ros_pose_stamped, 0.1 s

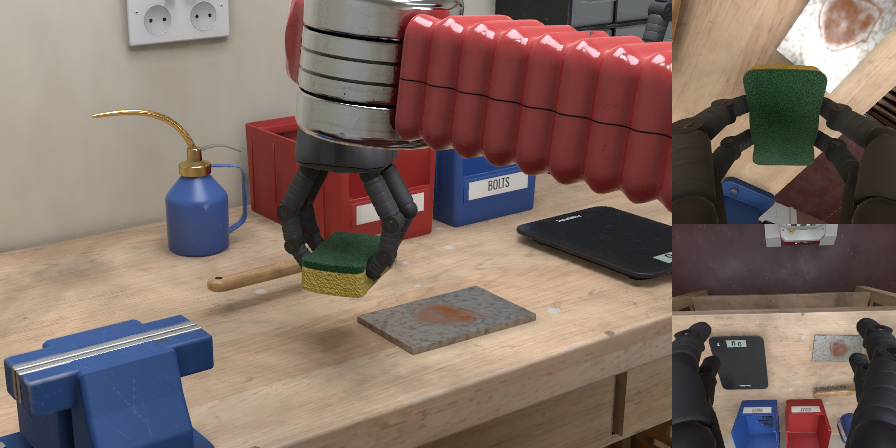R 473 -120 282, 0 0 -100, 0 100 0, 126, tips 18 -74 147, 18 74 147, -18 74 147, -18 -74 147. L 659 170 97, 0 0 -100, -83 -56 0, 52, tips 18 34 146, 18 -34 147, -18 -34 147, -18 34 147. Camera -183 749 459, 79 -53 -31, -56 -83 -1
right_pose: {position: {x: 0.4735, y: -0.1203, z: 0.2822}, orientation: {x: 0.000, y: -1.000, z: 0.000, w: 0.001}}
right_gripper: {position: 0.1261}
right_thumb: {thumb_x: 0.0184, thumb_y: -0.0738, thumb_z: 0.1467}
right_index: {index_x: 0.0184, index_y: 0.0736, index_z: 0.1467}
right_middle: {middle_x: -0.0184, middle_y: 0.0736, middle_z: 0.1467}
right_ring: {ring_x: -0.0184, ring_y: -0.0736, ring_z: 0.1467}
left_pose: {position: {x: 0.6591, y: 0.1700, z: 0.0969}, orientation: {x: 0.884, y: -0.468, z: 0.000, w: 0.000}}
left_gripper: {position: 0.0522}
left_thumb: {thumb_x: 0.0184, thumb_y: 0.0342, thumb_z: 0.1465}
left_index: {index_x: 0.0184, index_y: -0.0339, index_z: 0.1471}
left_middle: {middle_x: -0.0184, middle_y: -0.0335, middle_z: 0.1469}
left_ring: {ring_x: -0.0184, ring_y: 0.0341, ring_z: 0.1471}

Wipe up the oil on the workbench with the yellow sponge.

right_pose: {position: {x: 0.4733, y: -0.1207, z: 0.2823}, orientation: {x: 0.000, y: -1.000, z: 0.000, w: 0.000}}
left_pose: {position: {x: 0.6589, y: 0.1748, z: 0.0972}, orientation: {x: 0.871, y: -0.491, z: 0.000, w: 0.001}}
left_gripper: {position: 0.0374}
left_thumb: {thumb_x: 0.0184, thumb_y: 0.0315, thumb_z: 0.1461}
left_index: {index_x: 0.0184, index_y: -0.0298, index_z: 0.1467}
left_middle: {middle_x: -0.0184, middle_y: -0.0295, middle_z: 0.1458}
left_ring: {ring_x: -0.0184, ring_y: 0.0296, ring_z: 0.1461}
